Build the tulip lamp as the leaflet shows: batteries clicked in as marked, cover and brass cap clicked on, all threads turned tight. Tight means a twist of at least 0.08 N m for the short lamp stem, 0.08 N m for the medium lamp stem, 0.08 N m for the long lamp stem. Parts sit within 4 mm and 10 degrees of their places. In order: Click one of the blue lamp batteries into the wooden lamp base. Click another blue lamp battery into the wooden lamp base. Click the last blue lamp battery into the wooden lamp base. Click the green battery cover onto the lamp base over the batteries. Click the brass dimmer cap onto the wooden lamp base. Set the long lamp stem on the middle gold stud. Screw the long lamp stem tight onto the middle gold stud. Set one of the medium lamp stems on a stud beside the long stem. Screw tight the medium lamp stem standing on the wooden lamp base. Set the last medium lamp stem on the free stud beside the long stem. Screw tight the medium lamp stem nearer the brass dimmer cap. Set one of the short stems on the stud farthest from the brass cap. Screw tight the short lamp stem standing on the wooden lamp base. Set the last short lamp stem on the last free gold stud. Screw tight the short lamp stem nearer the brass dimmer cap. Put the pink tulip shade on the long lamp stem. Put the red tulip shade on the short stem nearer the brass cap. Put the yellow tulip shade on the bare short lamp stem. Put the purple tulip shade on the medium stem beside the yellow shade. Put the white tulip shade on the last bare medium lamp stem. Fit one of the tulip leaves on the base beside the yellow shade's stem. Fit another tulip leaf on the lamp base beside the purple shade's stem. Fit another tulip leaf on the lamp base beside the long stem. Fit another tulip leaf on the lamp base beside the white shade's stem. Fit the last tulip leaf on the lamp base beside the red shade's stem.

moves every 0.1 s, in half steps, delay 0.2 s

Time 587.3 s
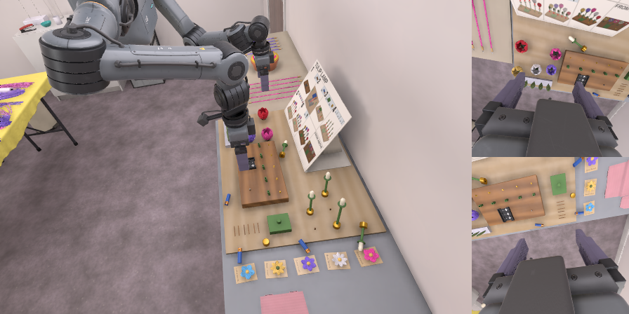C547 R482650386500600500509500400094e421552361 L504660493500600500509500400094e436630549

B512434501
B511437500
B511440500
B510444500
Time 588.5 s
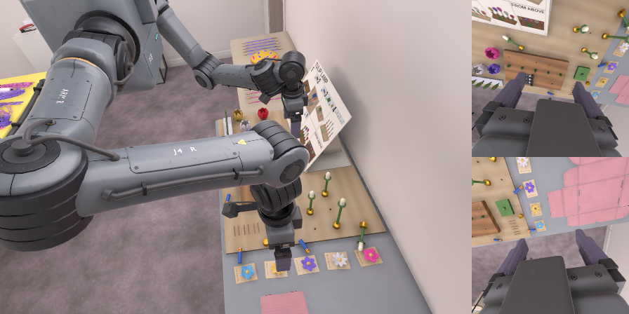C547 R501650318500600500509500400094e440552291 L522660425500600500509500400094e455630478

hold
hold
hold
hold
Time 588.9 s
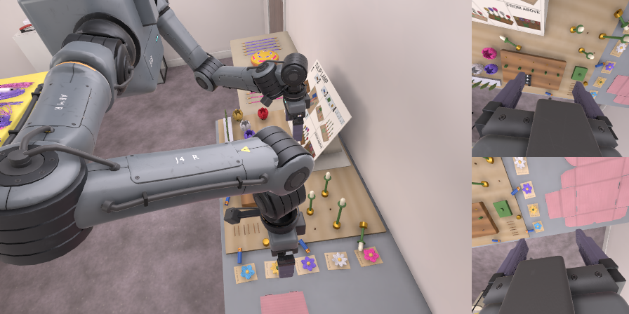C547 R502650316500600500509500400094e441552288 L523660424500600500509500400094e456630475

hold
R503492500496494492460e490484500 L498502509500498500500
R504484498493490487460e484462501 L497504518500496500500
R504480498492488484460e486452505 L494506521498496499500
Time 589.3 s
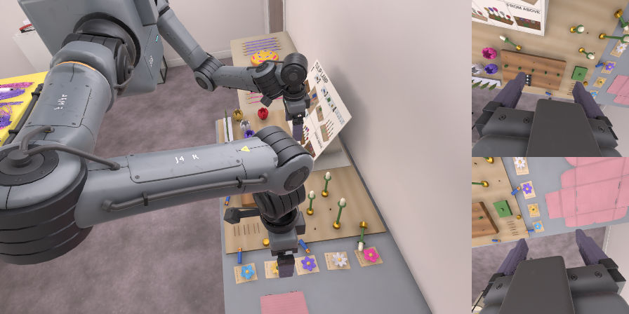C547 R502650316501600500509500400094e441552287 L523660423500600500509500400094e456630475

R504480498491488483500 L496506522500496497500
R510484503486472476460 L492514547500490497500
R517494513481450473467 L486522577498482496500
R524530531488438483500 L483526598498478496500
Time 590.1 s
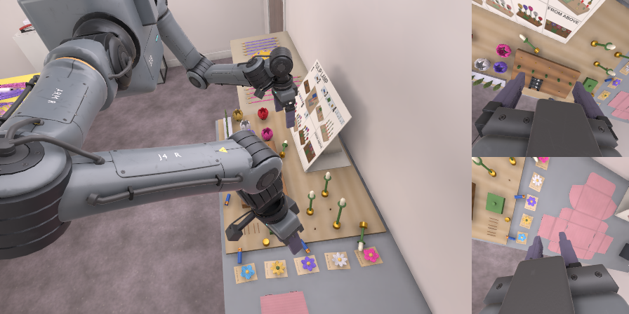C547 R510658324524597499566482427034e438559287 L518667452506600498531497405094e442639495

R529598550502430507500 L483526598499478494500
R528606555504424508500 L482528605499476494500
R530608556505422506500 L481530607501476496500
R530608553506424505500 L481528607501476496500
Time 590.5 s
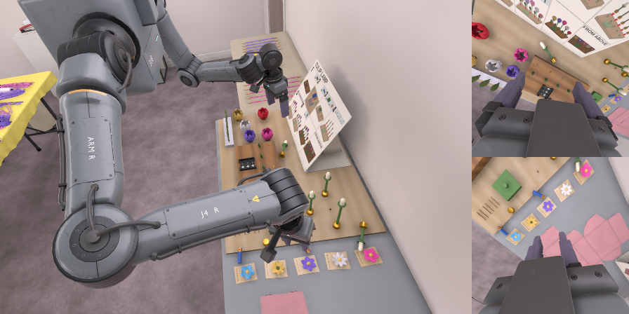C547 R514678333516598510592488464034e440585291 L514673471510599498544494411094e433641503

R531606552509424502500 L481528607500476493500
R528600549510426500500 L482528602500478493500e453506502
R522588540510438500500 L484526589501480496500e466504494
R520570530508452499500 L489520573502484497500
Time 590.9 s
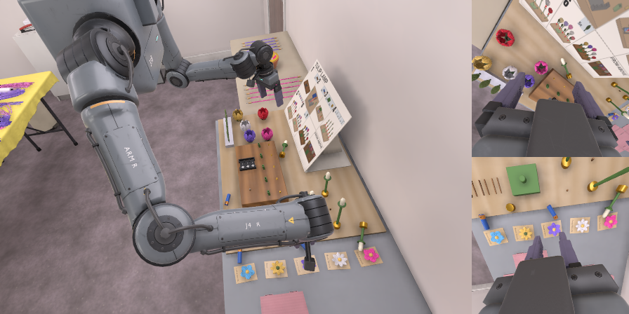C547 R521702346503597523597492521034e452606305 L510679495515599500560491420094e420643507

R511550516504472498500 L491514548502488497500
R502534507500490500500 L494508528
R499516502 L496504512500498500500
hold
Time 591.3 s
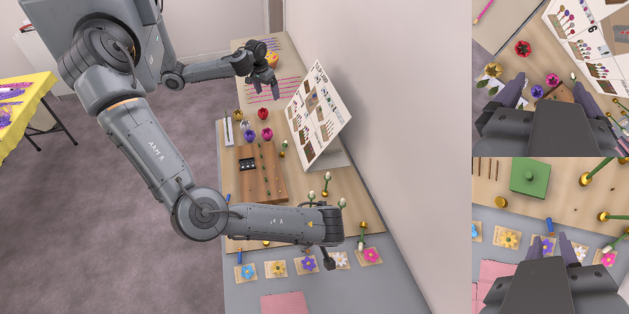C547 R524717352495596528587490549034e465614320 L507683510517598503568490427094e413644504

hold
hold
R499520504497500498500
R503540510494500495500
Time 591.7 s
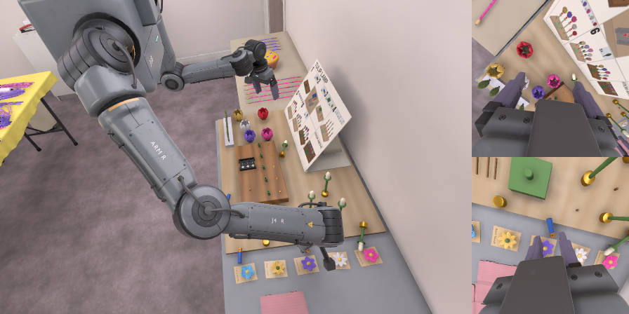C547 R524717352495596528587490549034e465614320 L507683510517599503568490427094e413644504

R499550514
R497548513498500499500
R500538507
R501526506
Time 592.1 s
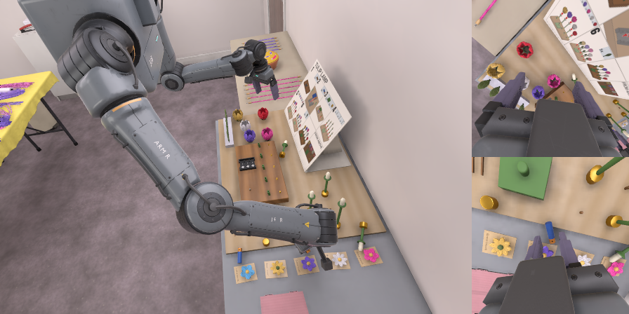C547 R524726354497597525586490549034e466617324 L507683510517599503568490427094e413644504

R500514503
hold
R500500500
R500500500500500500466
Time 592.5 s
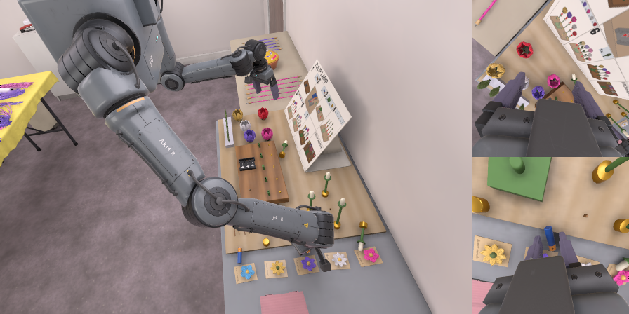C547 R524731355498597525586490549034e467619329 L507683510517599503568490427094e413644504

hold
hold
hold
hold
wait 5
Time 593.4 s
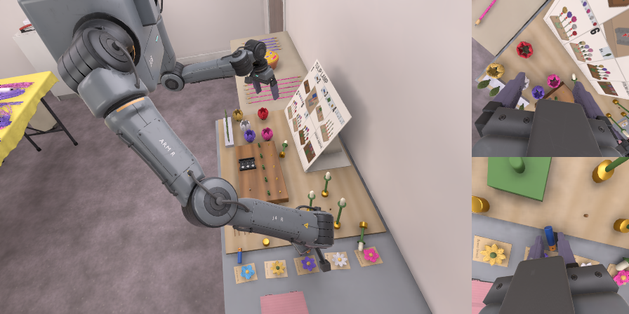C547 R524731356498597525586490549021e467619329 L507683510517599503568490427094e413644504

hold
hold
R498478503
R493456512
R477454540495506504500
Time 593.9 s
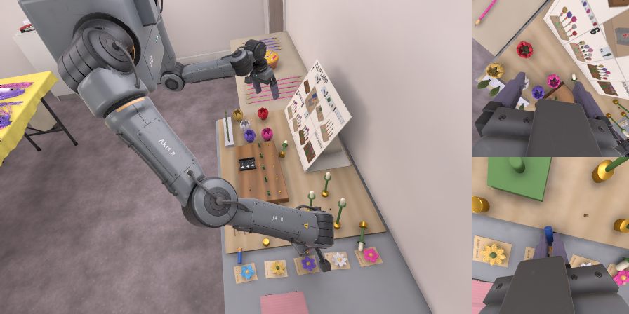C547 R524729356498597525586490549013e466618327 L507683510517599503568490427094e413644504

R454460576491510508500
R444464598491512508500
R443466600491514508500
R443468600490514507500
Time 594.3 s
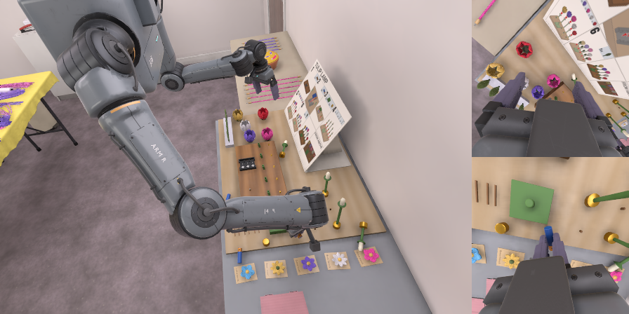C547 R516719370495598519590496544013e461619323 L507683510517599503568490427094e413644504

R443468603491514505500
R441472603490514503500
R441478603490514503500e512522550
R442488604490514503500e529514558
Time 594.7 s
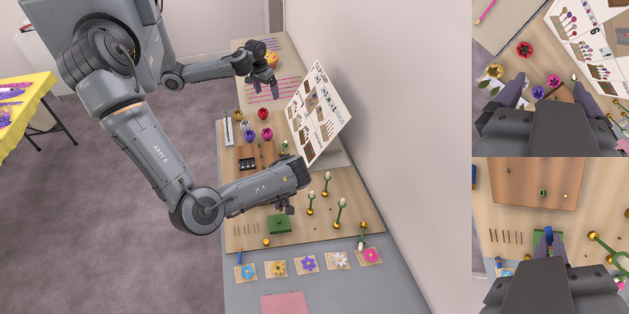C547 R503712393494599512594502534013e460625330 L507683510517599503568490427094e413644504

R445496604490514500500e544504561 L502500501
R442504604491514498500e536508571
R442508604492516497500e515522585
R439512605492516497500
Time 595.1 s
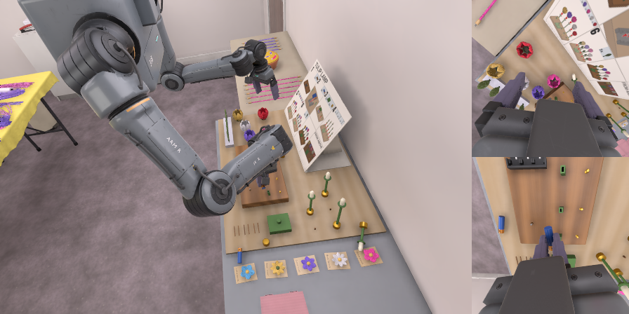C547 R491711413494600506597504525013e465627340 L507683510517599503568490427094e413644504

R441512603494514495500
R449510592495512494500
R460510578496510495500
R475516549500506497500e479512544
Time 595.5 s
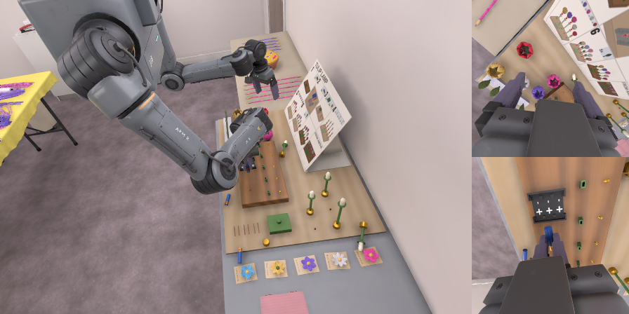C547 R477713438499600501599501513013e465633365 L507683510517599503568490427094e414644504

R487522520500504500500
R496516502500502500500
hold
hold
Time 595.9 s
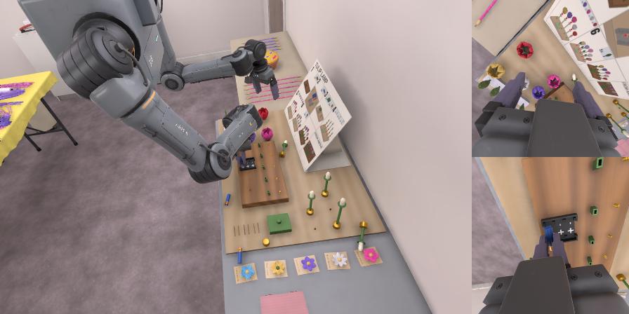C547 R473717445500600500600500509013e462635371 L507683510517599503568490427094e414644504

R500500500
R499502502
R501510506
R500518510
R500520507
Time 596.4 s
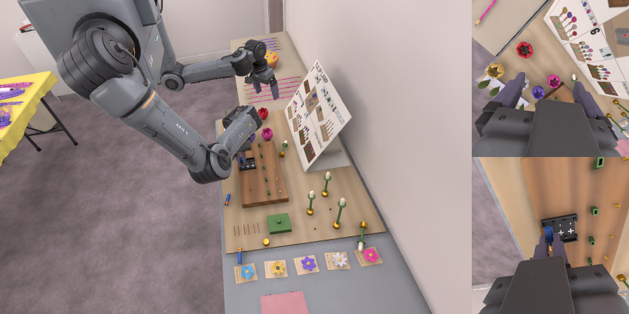C547 R473717445500600500600500509013e462635371 L507683510517599503568490427094e414644504

R500520500
R500518503
R500522503
R500522500
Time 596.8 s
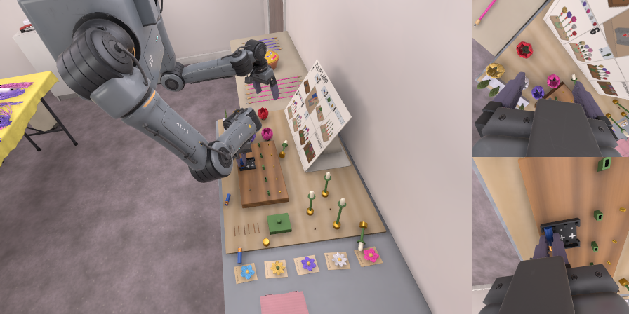C547 R473721446500600500600500509013e462635372 L507683510517599503568490427094e414644504

R500528500
R500530500
R500528500501502498500
R500518500
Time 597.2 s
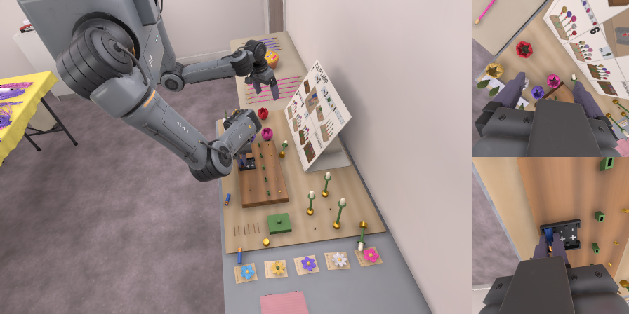C547 R474722446500600500600500509013e462634373 L507683510517599503568490427094e413643503

R500508500
R500502500
R500498500
R500496500
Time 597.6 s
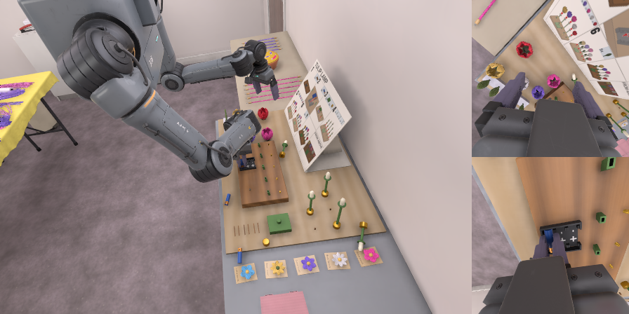C547 R474723447500600500600500509013e462635372 L507683510517599503568490427094e414644504

hold
hold
R500496500500500500511
hold
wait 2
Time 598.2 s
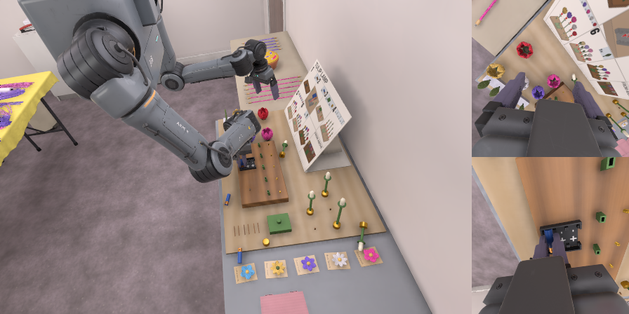C547 R473723447500600500600500509013e462635372 L507683510517599503568490427094e414644504

hold
hold
R500492500
R498474499
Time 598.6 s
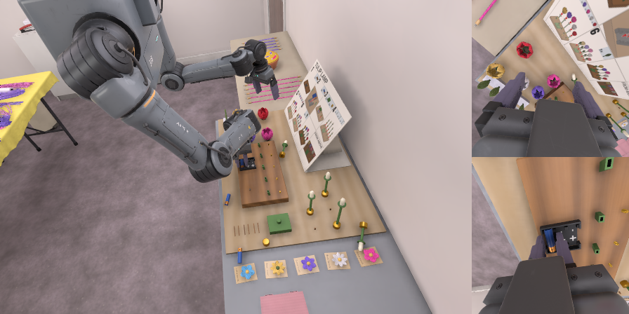C547 R474722447501600500600499509024e462635372 L507683510517599503568490427094e414644504

R491468478500504500500
R479474446500512500500
R468482417499518502510
R460490404499520502500
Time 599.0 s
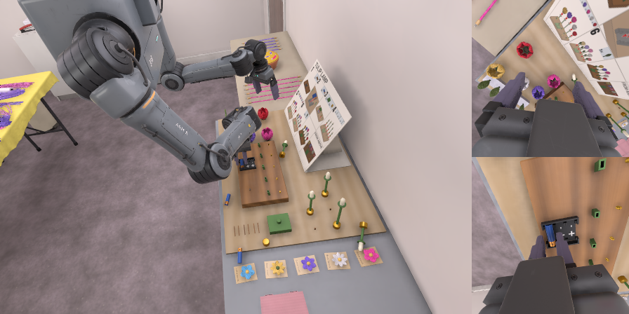C547 R472717443501600500600499506024e459636366 L507683510517599503568490427094e414644504

R459494400500522500500
R459494400500522500500
R462494408500518500500
R469496423500516500500
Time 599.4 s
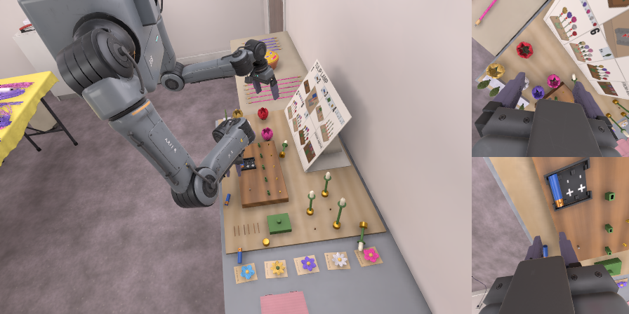C547 R465715425500600500600500493034e452637350 L507683510517599503568490427094e414644504

R478504447500512500500
R490516474
R498518493
hold
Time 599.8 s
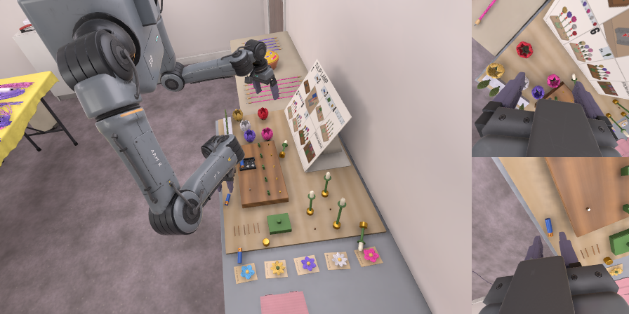C547 R458714408501600500598499480034e445632333 L507683510517599503568490427094e414644504

R500502500
hold
hold
R499520504502502501500
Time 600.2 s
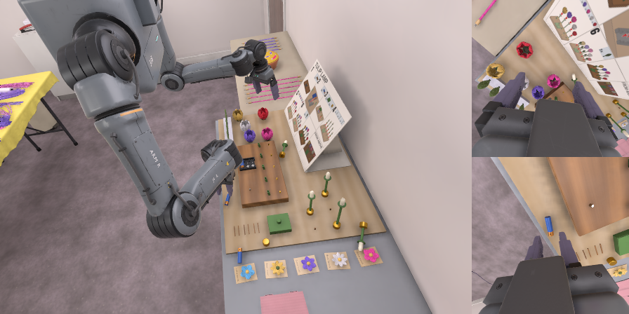C547 R458716407501600500598500480034e445631331 L507683510517599503568490427094e414644504

R500540507
R500548507
R500548503
R500540500
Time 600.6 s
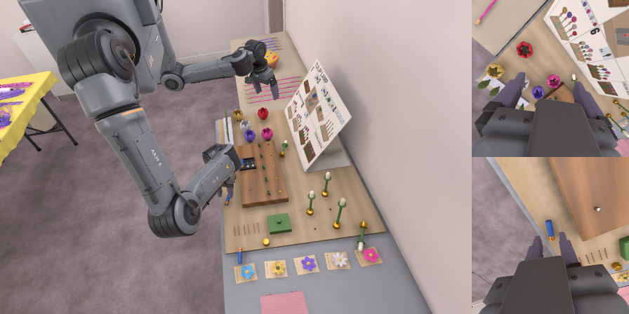C547 R458724408500600501598500479034e446632332 L507683510517599503568490427094e414644504

R501528498
R500514500
hold
hold
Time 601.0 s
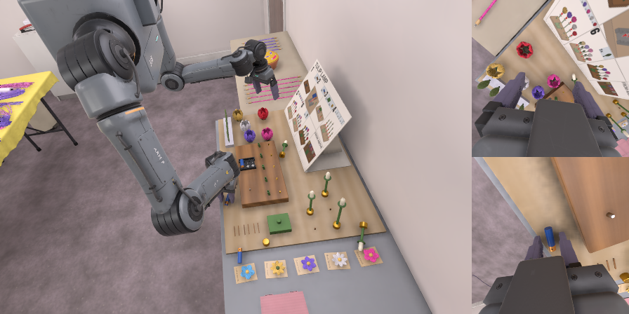C547 R458730408500600501598500479034e447632333 L507683510517599503568490427094e414644504

R500500500500500500466
hold
hold
hold
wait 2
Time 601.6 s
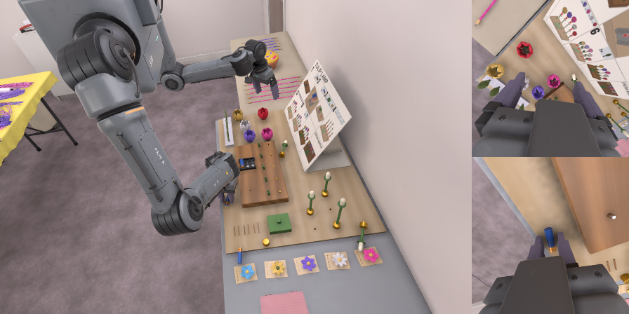C547 R458730408500600501598500479014e447632333 L507683510517599503568490427094e414644504

hold
hold
hold
hold
